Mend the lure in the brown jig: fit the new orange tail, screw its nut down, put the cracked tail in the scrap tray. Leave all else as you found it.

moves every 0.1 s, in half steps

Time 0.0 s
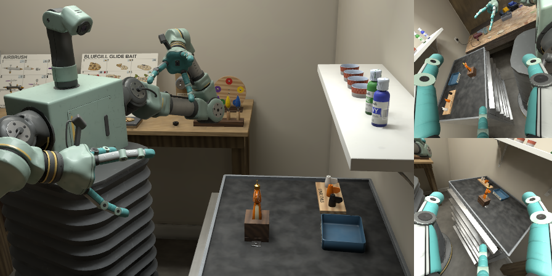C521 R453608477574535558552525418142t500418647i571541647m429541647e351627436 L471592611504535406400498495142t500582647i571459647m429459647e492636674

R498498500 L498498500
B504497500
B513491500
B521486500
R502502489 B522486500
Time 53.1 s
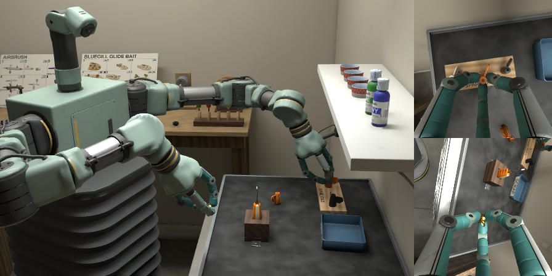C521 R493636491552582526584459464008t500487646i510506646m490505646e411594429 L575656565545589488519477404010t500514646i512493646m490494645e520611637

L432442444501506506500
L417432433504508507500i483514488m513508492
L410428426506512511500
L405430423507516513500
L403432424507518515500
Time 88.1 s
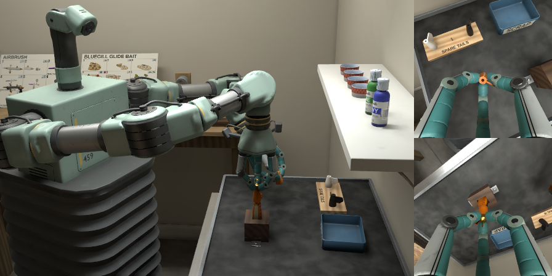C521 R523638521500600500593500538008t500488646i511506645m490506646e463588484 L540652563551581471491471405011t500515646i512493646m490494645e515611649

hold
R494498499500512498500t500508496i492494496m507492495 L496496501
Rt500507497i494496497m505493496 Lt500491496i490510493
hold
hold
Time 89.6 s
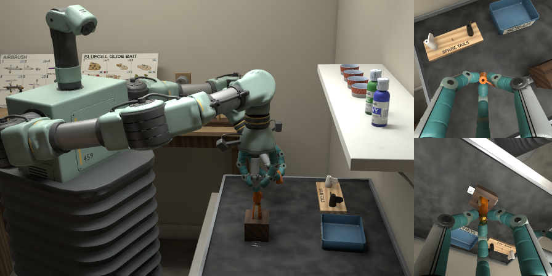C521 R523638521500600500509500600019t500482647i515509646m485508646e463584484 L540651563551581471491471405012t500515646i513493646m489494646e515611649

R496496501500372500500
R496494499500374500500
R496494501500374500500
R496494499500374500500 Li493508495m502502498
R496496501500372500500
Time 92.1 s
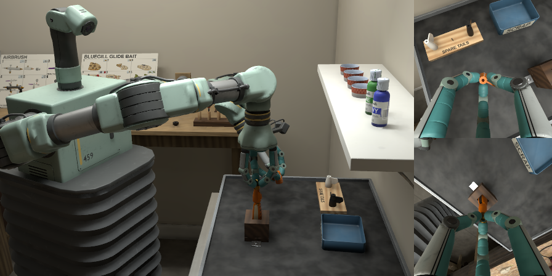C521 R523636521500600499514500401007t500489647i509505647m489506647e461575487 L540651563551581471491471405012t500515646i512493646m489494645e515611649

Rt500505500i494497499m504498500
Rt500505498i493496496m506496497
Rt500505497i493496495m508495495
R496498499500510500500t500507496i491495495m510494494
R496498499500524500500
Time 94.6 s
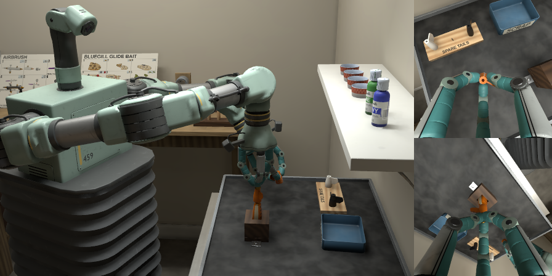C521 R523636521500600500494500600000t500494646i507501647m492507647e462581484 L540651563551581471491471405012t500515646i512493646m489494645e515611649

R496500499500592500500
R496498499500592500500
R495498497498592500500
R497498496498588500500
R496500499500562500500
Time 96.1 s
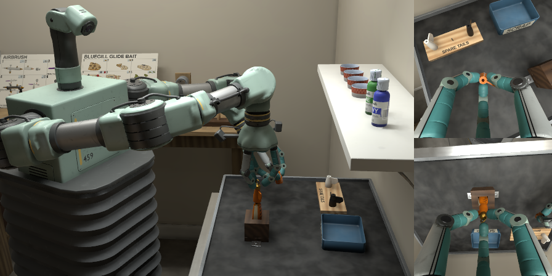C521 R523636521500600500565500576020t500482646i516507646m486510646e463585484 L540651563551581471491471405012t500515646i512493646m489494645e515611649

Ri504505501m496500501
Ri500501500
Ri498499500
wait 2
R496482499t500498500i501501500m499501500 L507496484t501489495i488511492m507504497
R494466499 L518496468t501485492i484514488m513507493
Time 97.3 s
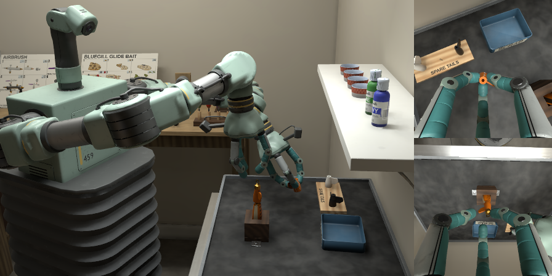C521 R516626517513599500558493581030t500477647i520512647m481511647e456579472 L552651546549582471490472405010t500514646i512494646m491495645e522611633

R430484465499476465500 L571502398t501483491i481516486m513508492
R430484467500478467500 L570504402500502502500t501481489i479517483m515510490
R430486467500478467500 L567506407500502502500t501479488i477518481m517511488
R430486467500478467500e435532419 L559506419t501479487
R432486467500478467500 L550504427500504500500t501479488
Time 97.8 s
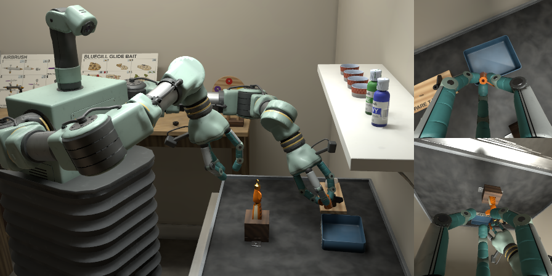C521 R503622510538592504539480590030t500477647i520512647m481511647e442583451 L568653525546584471489473404008t500514645i512494645m492496644e525612611

R439488470498480472500 L539504441t501479488m515509490
R448488476499482476500 L531502453500502500500t501480489i477520481m513508492
R462492483498486482500 L520502467t501485492i484516487m506504497
R473494489500490488500 L514500479t501486492m505503497
L506498491t501485492i484517487m504503498
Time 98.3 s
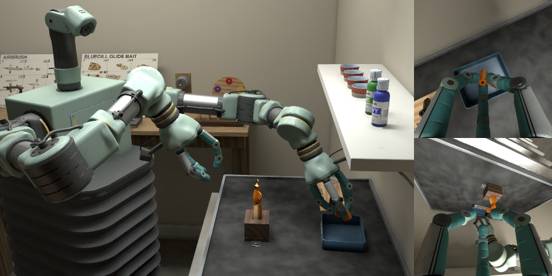C521 R493620505553584509523475594030t500477647i520512647m481511647e430588440 L575654515546584471488473404008t500514645i512493646m493496644e525613599

Lt501484492
Lt501484491i484517486
hold
hold
Lt501484491i484518486m503502498
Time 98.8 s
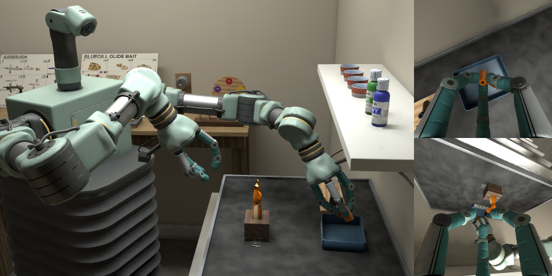C521 R492620504554584510522475594030t500477647i520512647m481511647e429589439 L575654514546584470488473405008t500514645i512493646m493496644e525613598

Lt501484491m503502499
Lt501484491
R498498502 L496498503t501484491m502502499
Lt501484491i483519485
Lt501483490
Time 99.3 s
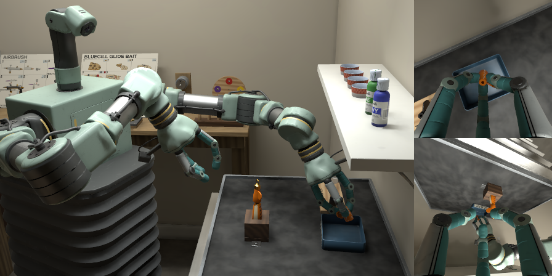C521 R492620504554584510522475594030t500477647i520512647m481511647e429589439 L575654514546584470488473405008t500514645i512493646m493496644e525613598

R498498500 Lt501483490m502501499
Lt501483490
Lt501484491
L500504500503500504500t501484491
L502516498508500511500t501484491
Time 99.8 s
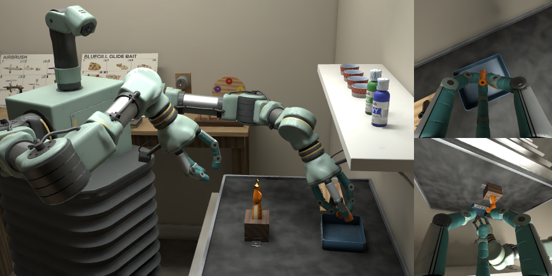C521 R492620504554584510522475594030t500477647i520512647m481511647e429589439 L575654514545584471488473404008t500514645i512493646m493496644e525613598

L505530495514500520500t501484491
L509542492520500529500t501484491m502502499
L509544492522500530500t501484491
L505536493520500527500t501484491
L499524496514500520500t501484491
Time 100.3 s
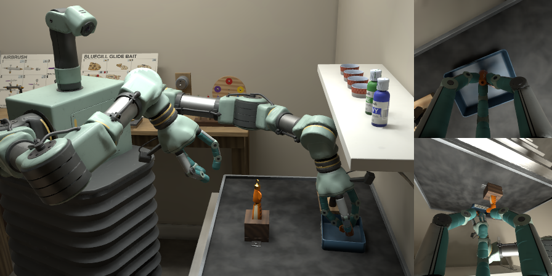C521 R493621504553584510522475594030t500477647i520512647m481511647e429589439 L577664513527595484492486401008t500514645i512493646m493496644e523611584

L496514501511500512500t501484491
L496506503506500507500t501492496i490509494m501501500
Lt500499500i499500500m501500500
Lt500501500i501499500m499499500
Lt500502500i503499500m497499500
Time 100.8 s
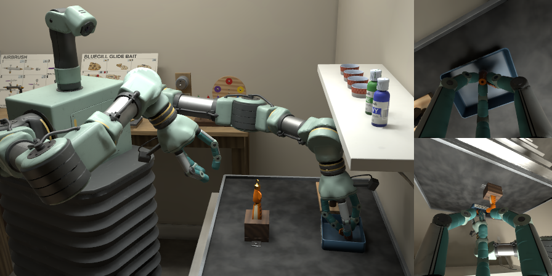C521 R492620504554584510522475594030t500477647i520512647m481511647e429589439 L577666513522597487492489401011t500516646i513491647m492495644e521610578

Lt500503499i503499499m496498500
hold
hold
Lt500501501i502499501m495497501
Lt500501501m495497501
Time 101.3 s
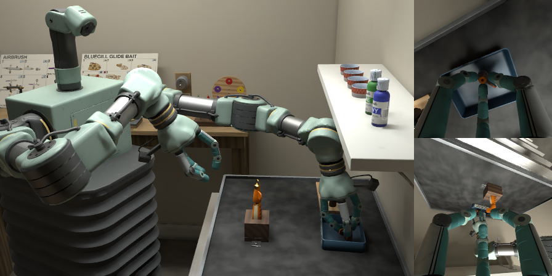C521 R492620504554584510522475594030t500477647i520512647m481511647e429589439 L577666513522597487492489401019t500518646i516490646m487493645e521610578

Lt500502501m495497502
Li501500500
Li501500500m498499501
hold
Lm499499500
L496490503497500496500
L496478503492500489500
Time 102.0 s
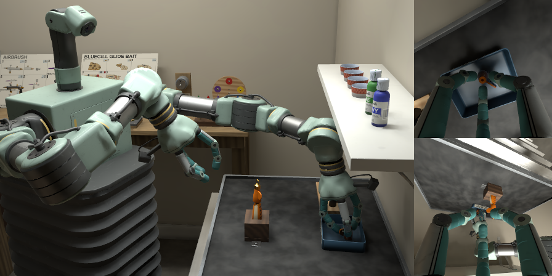C521 R492620504554584510522475594030t500477647i520512647m481511647e429589439 L577665513523596487492488401024t500520646i517490647m483490646e521610578

L495462505485500478500
L491452508480500471500
L483446516477500468500
L475444529478500470500
L467444549483500477500
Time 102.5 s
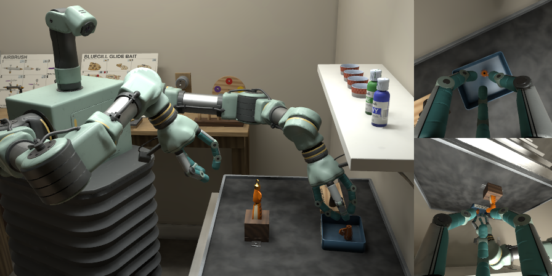C521 R492620504554584510522475594030t500477647i520512647m481511647e429589439 L575655516543586473489476404024t500520646i517490647m482490646e525611596

L462448573
L458452584
L459460582
L463466571
L469472557
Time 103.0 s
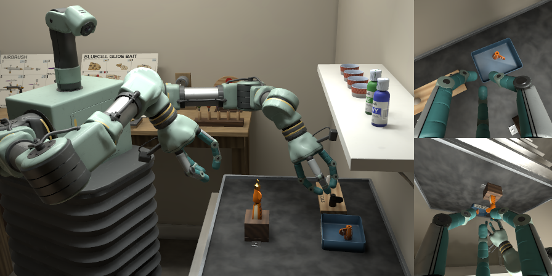C521 R492620505554584510522475594030t500477647i520512647m481511647e429589439 L567646533546584471488473404024t500520646i517490647m482490646e525607617

L476476544
L482484530
L489490516500500500500
L493494507
hold
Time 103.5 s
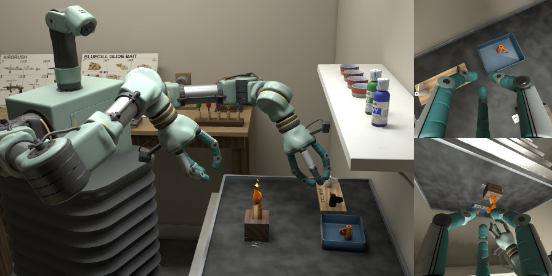C521 R493620504554584510522475594030t500477647i520512647m481511647e429589439 L564644538546584471488473404024t500520646i517490647m482490646e524606623

hold
hold
hold
hold
hold
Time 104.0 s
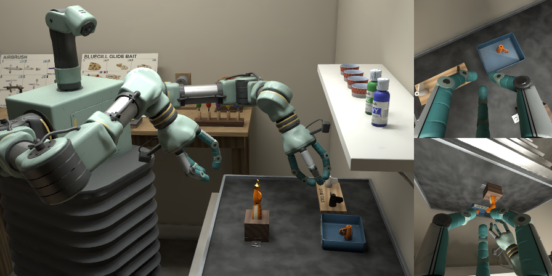C521 R493620504554584510522475594030t500477647i520512647m481511647e429589439 L564644538546584471488473404024t500520646i517490647m482490646e524606624

hold
hold
hold
hold
hold
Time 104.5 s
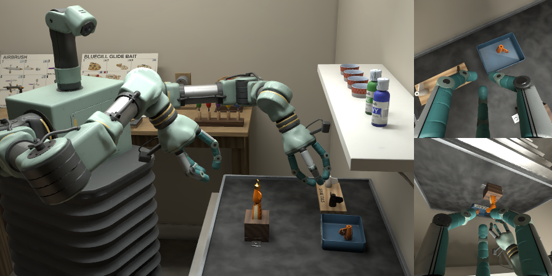C521 R493620505554584510522475594030t500477647i520512647m481511647e429589439 L564644538546584471488473404024t500520646i517490647m482490646e524606623

done
